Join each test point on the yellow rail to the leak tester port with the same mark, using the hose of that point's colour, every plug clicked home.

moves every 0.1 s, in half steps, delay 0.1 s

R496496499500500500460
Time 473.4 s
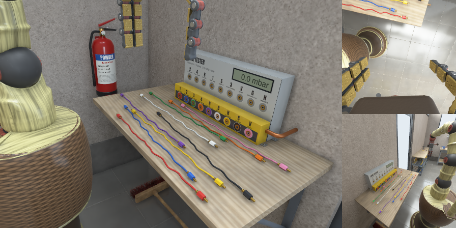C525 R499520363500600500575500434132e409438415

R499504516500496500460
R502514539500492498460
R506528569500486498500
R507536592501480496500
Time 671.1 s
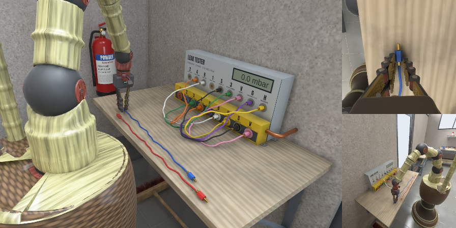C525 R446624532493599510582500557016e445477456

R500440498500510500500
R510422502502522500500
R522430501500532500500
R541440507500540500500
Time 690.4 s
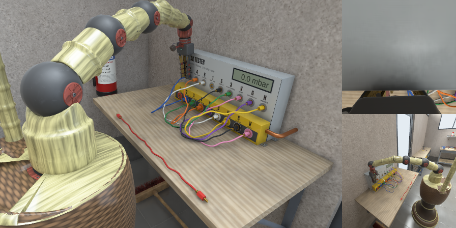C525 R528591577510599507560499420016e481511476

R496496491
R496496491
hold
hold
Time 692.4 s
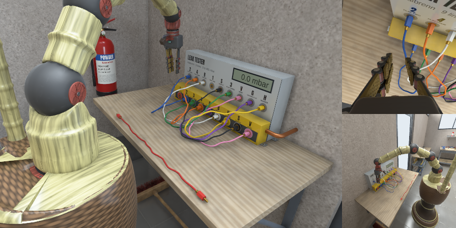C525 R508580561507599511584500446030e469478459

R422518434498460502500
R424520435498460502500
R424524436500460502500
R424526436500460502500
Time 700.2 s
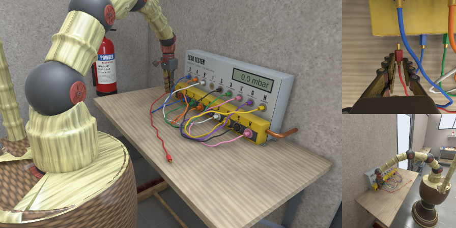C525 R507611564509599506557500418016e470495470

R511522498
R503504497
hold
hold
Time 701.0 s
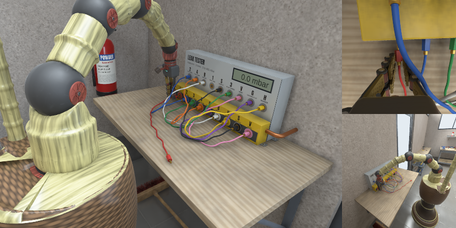C525 R510618564509599507557500418016e472499471

R511494504
R513494505
R515494505
R515494507500500498500
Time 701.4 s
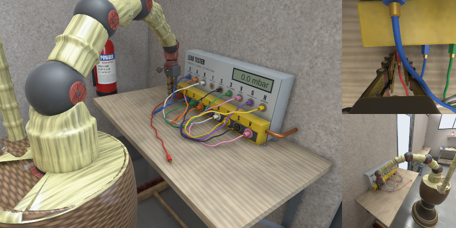C525 R512617565509599507557500418016e473501472

R513494505
hold
hold
hold
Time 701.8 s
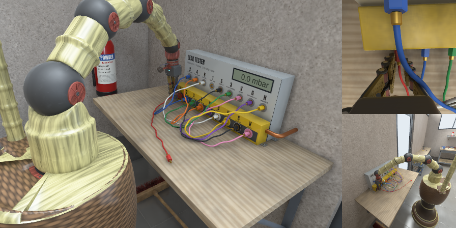C525 R513617566509599506557499418016e474503473

R513490505503500497500
R520488511505500495500
R526486514506500493500
R533484519
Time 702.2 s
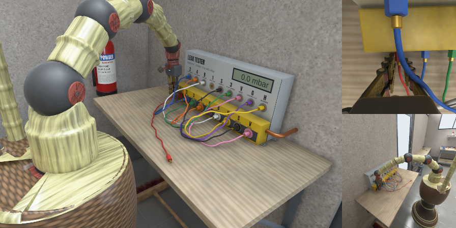C525 R513617567509599506557499418016e474503473

R538482523508500491500
R542480525510500490500
R536478522
R534480522
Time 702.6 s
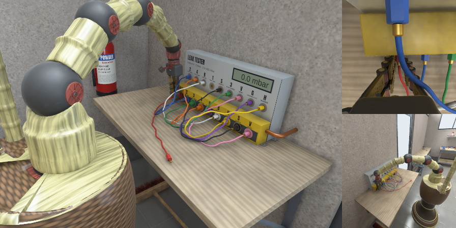C525 R514617567510599506558499418016e475506474

R523482515508500493500
R513486507505502495500
R504490499504502499500
R497492493502502500500
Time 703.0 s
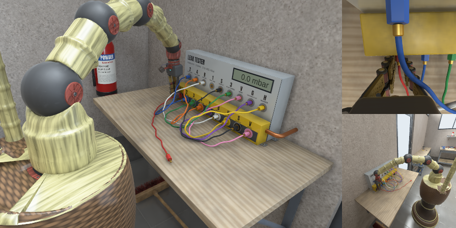C525 R514617567510599506558499418016e475506474

R495494493
hold
hold
R498494491500502500511
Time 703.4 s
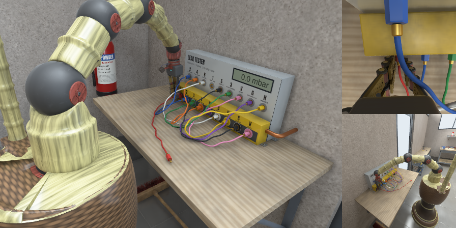C525 R514617567509599506558500418016e475503473

hold
hold
hold
hold
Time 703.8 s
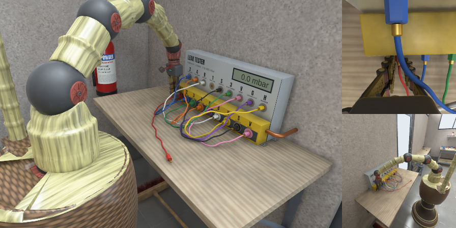C525 R514617567509599506558500418018e474503473

hold
hold
hold
R499482496
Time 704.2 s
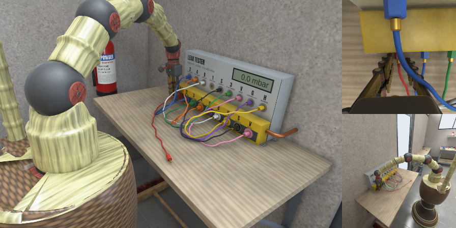C525 R514617567509599506557500418027e474503473

R493454492
R490420492500508498503
R486396489500522498500
R486386487500532500500
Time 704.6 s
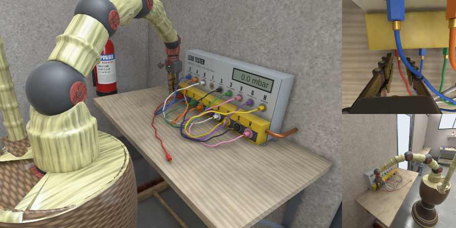C525 R513610566510599506556500417027e473498471

R487384485500536500500
R491398465500538500500
R496424432500538500500
R501454400500538500500
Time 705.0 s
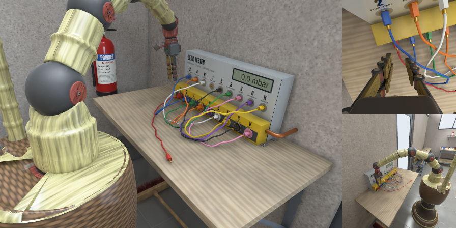C525 R510587563512599504534500406030e469485465

R500476385500538500500
R499490383498538502500
R501502384498536502500
R503510384498536500500
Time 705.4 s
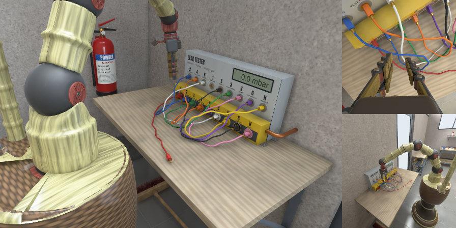C525 R510582541512599502508501400030e467470450

R501514382498536500500
R501516382498538500500
R501518384498538500500
R500522385498536500500
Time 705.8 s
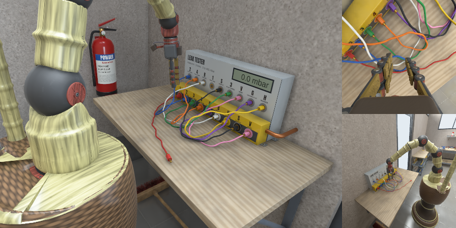C525 R511585517513599498481501402030e465461437

R502522386498536500500
R500524385498536500500
R500522385498536500500
R500522385498536500500
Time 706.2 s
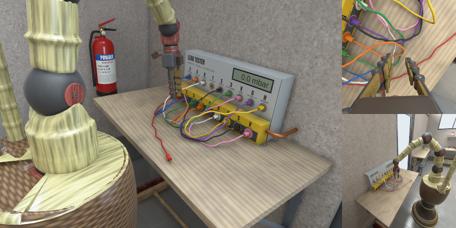C525 R511590494512599495456501410030e464456425

R502522386498536500500
R502524386498538500500
R502522386498538500500
R500522385498536500500
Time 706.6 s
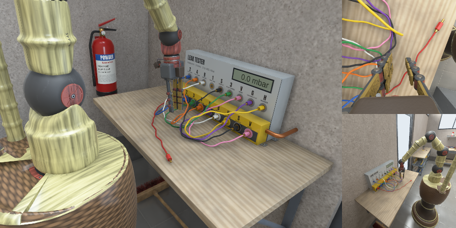C525 R511596471510599492434500424030e463453415

R500522385498536500500
R502524386498536500500
R502522386498536500500
R502520396498532500500
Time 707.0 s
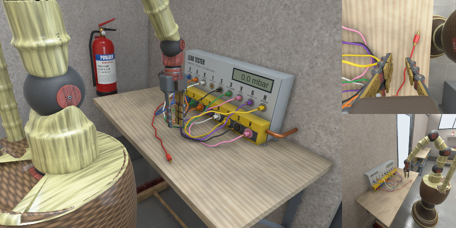C525 R512601448508599489417500444030e463452406

R502516415498526500500
R502510443498518500500
hold
R501498496
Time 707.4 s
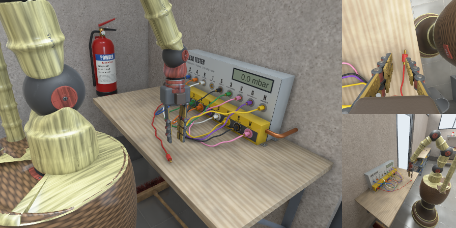C525 R512605430505599487408500461030e463451400

hold
R498496498
R494504501500502500500
R486518507502506500500
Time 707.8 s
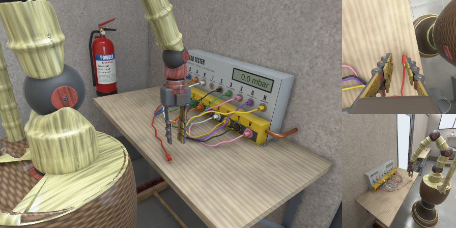C525 R512605430505599487408500462030e463451400

R476538515502508500500
R471556522500510498500
R473562519500510498500
R484558509502506500500
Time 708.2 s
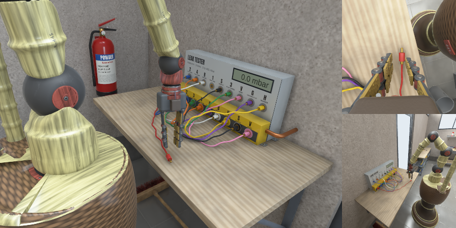C525 R508613433505599487406500467030e466455405

R494546501
R498530498
R499514496
hold
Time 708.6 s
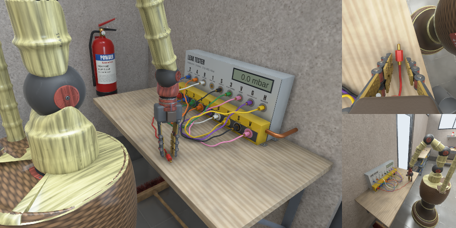C525 R506623434504599487405500470030e471461411

hold
hold
R500498498500500500470
hold
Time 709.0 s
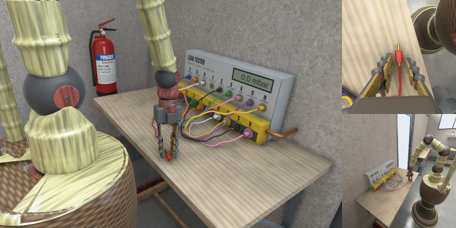C525 R506624434504599487405500469030e472461411

hold
hold
hold
hold
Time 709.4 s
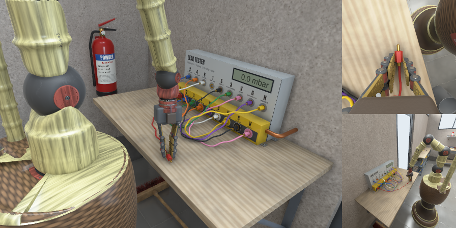C525 R506624434504599487405500469018e472461411

hold
hold
hold
hold
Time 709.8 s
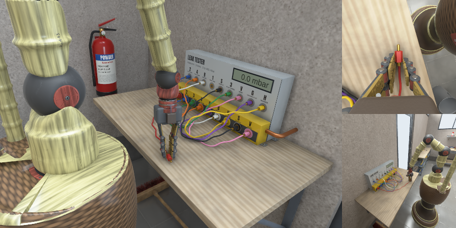C525 R506624434504599487405500469017e472461411

hold
hold
R498472498500498500500
R500444500500494500500
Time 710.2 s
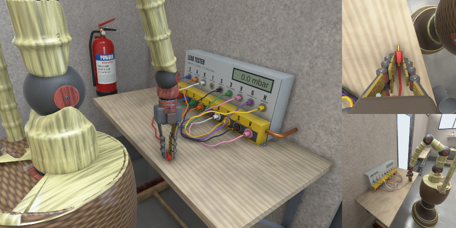C525 R506624434504599487405500469016e472461411

R506426511500482500500
R509428524500470500500
R519438547500462500500
R525448565500460502500
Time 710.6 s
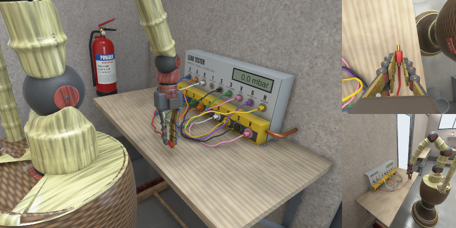C525 R507610438507599488411501455016e465454405

R531456574500462502500
R533458577500462500500
R531458574500462500500
R529456574502462500500
